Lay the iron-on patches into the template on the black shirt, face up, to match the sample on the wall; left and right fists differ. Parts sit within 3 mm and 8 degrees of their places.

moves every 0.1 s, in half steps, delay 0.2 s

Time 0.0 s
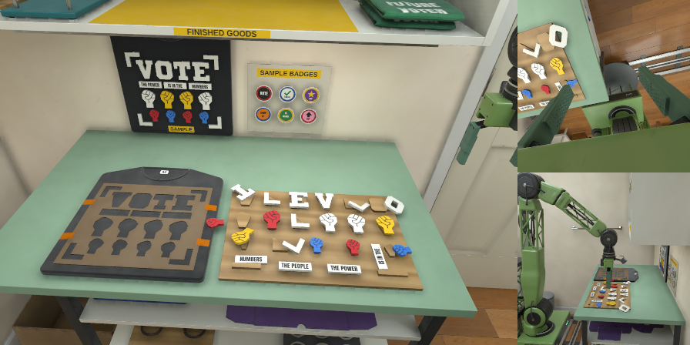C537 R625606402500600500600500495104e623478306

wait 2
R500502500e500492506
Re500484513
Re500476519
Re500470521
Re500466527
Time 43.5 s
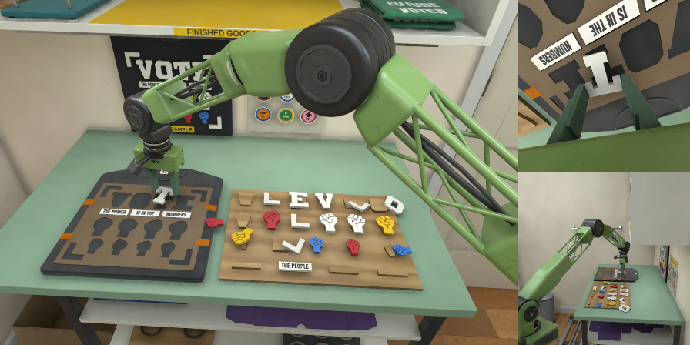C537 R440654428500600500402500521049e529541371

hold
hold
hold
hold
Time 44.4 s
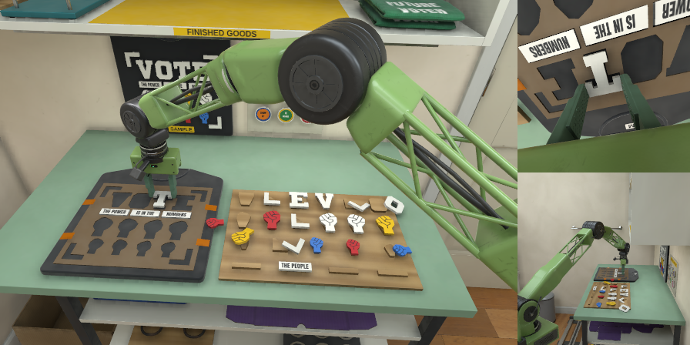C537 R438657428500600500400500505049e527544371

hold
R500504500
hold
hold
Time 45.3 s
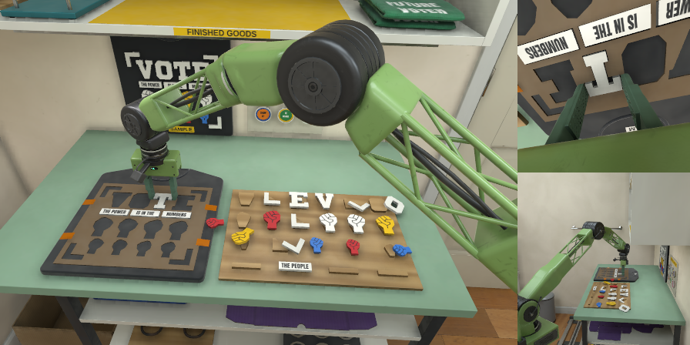C537 R438658428500600500400500505053e526545371

hold
R500488500
R500476500500504500500
R506466500500516500500
R517466499500530500506
R532470497500548500500
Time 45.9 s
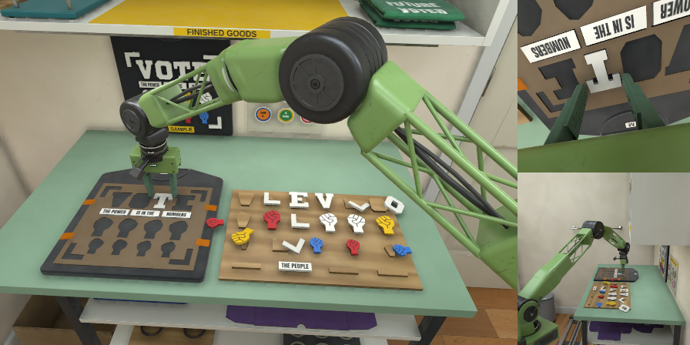C537 R439654427500600500401500510053e527543371

R547476498500560500500
R559484498500566500500
R571488495500566500500
R576494492500566500500
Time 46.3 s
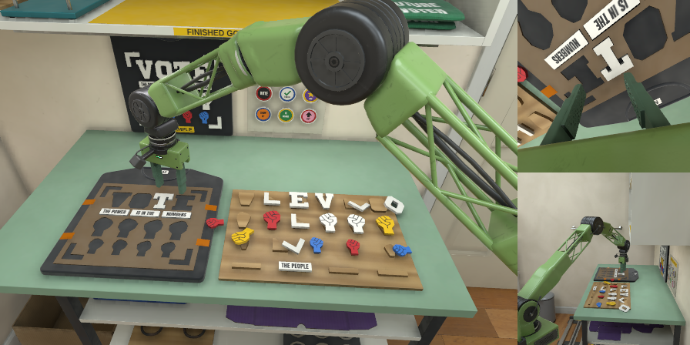C537 R446649427500600500410500544059e532536370

R577498495500568500500
R577500495498568499500
R577500495498566499500
R577498495500566500500
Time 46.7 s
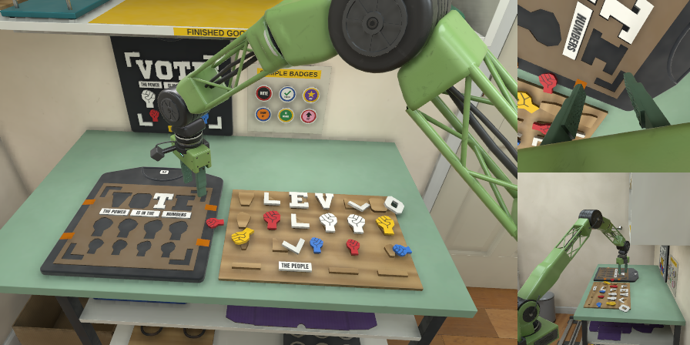C537 R462648426499600500442499582059e541525369

R577498495501566498500
R577500495499566497500
R575500494498566499500
R576500497500566500500
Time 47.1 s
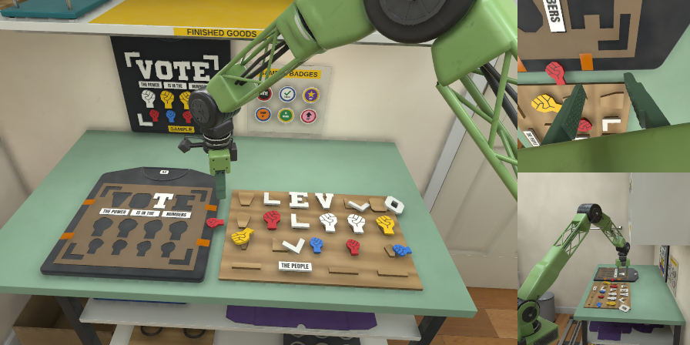C537 R479648425500600500488500599059e551515369

R577500495500566500500
R575500494500568500500
R577498495499568497500
R577500495499566497500
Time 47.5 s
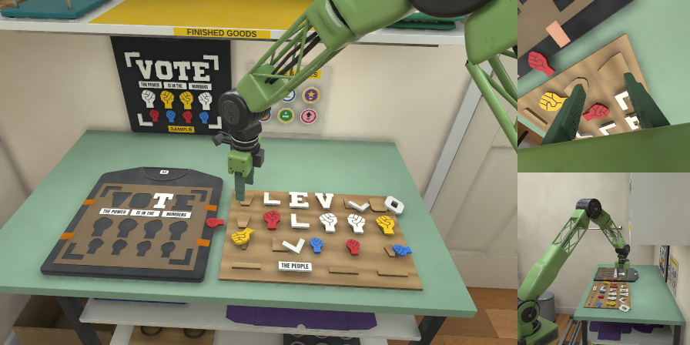C537 R498648424499600500543500590059e562506368

R576500497500566500500
R577502495500566500500
R573508494500566500500
R566516496500566500500
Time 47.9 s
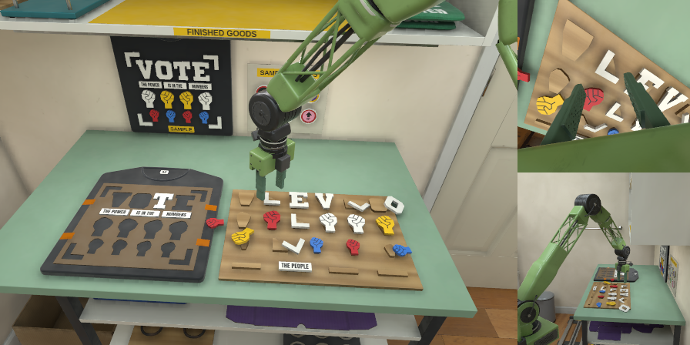C537 R514648422500600500581500559059e571500368

R558518497498566499500
R545518497499560497500
R532520499501552498500
R518516497500538500500
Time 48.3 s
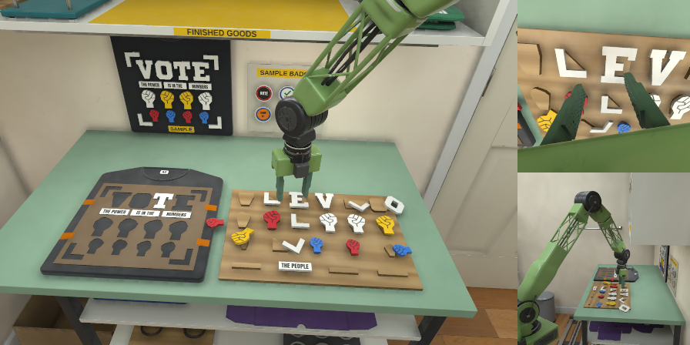C537 R527652422500600500599500515059e576498370

R511510499500524500500
R504504501500512500500
R502500501
hold
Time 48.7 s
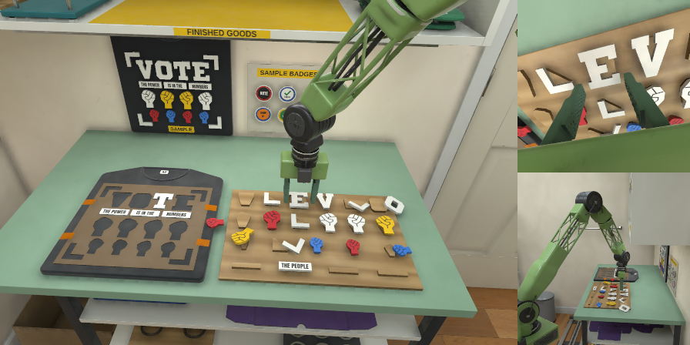C537 R529654421500600500600500495059e577498371

hold
R500508500
R500514500
R500516500
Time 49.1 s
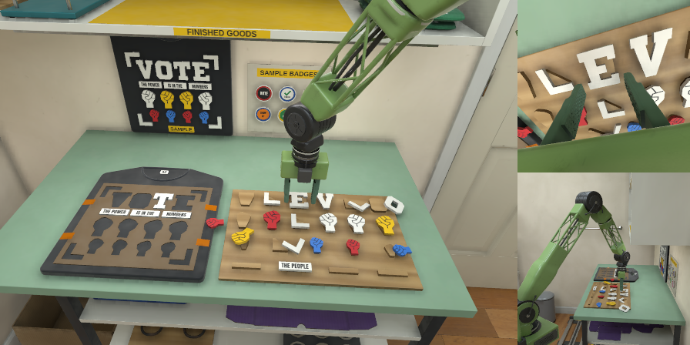C537 R530655422500600500600500495059e577499371

R501514498
R501512498
R500508500
hold
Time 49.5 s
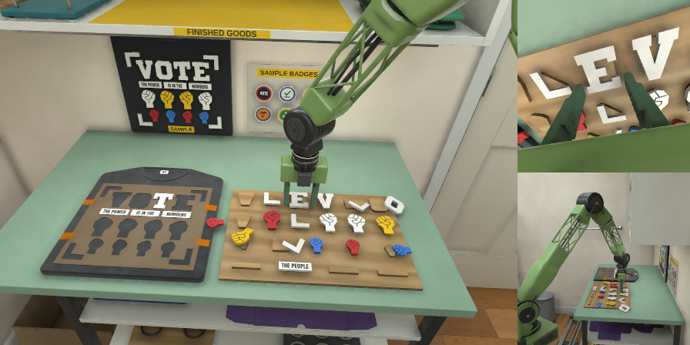C537 R529658421500600500600500495059e575500373

R500502500500500500490
R500500500
hold
hold
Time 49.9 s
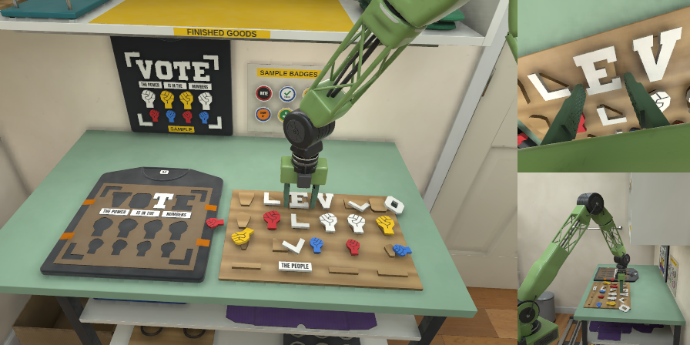C537 R530658421500600500600500495057e575500373

R500500500
R500490500
R500480500
R494474500
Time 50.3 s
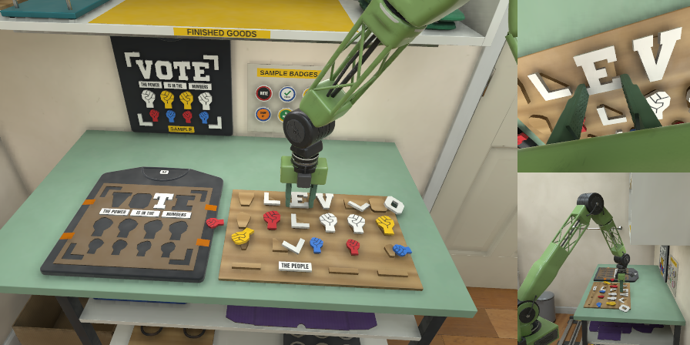C537 R529658421500600500600500495050e575500373

R490476499
R492484500
hold
hold
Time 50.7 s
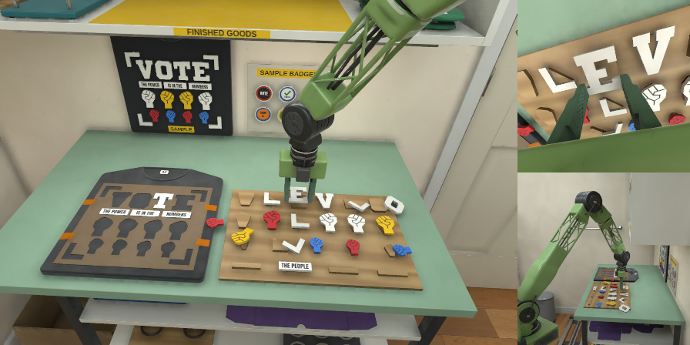C537 R528653421500600500600500495050e577498371

hold
R490496499
R477490499
R457486497
R440486496
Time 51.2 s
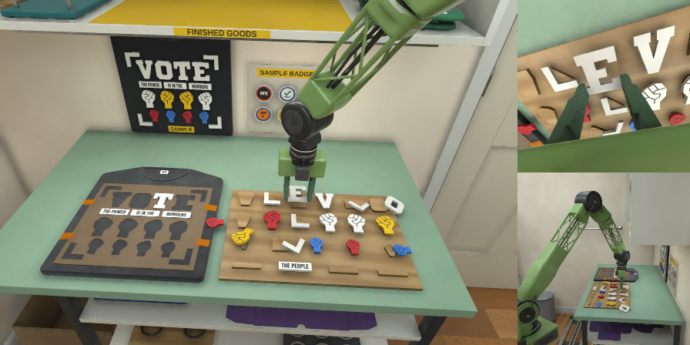C537 R527652421500600500600500495050e576498370

R420488496
R407490496
R401494494
R401498496
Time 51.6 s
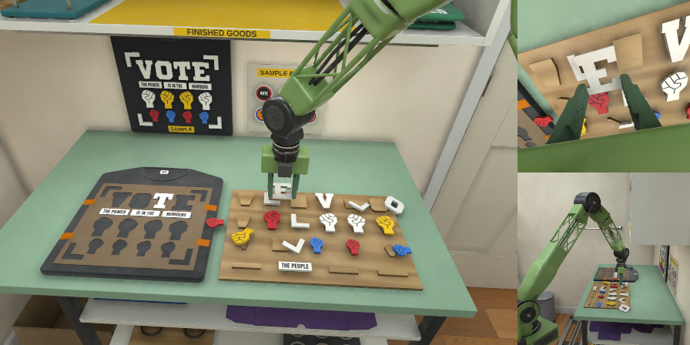C537 R515649421500600500600500495050e571500368

R401498496
R399500496
R399500494
R401502494
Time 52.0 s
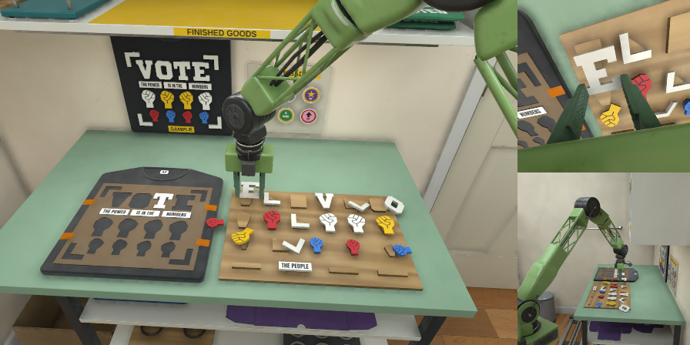C537 R494649420500600500600500495050e559507366

R401506494
R403510497
R411516497
R424520495
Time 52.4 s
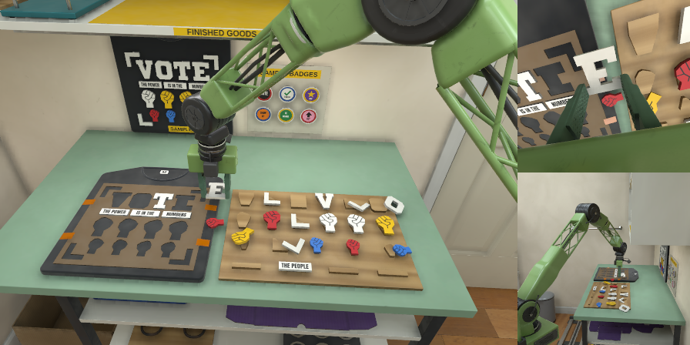C537 R470649418500600500600500495050e544519365

R442524497
R459524498
R475516500
R487510500
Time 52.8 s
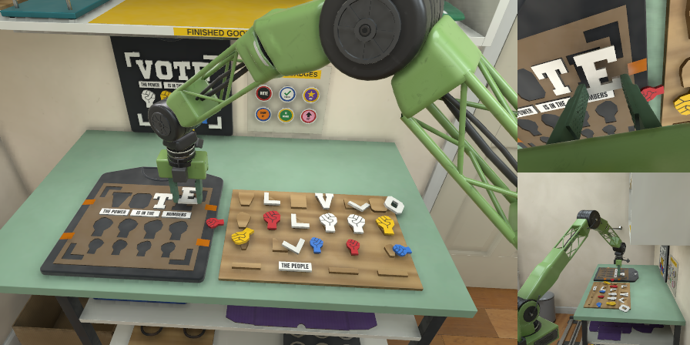C537 R455654418500600500600500495050e536528365

R496506501
hold
hold
R500498500
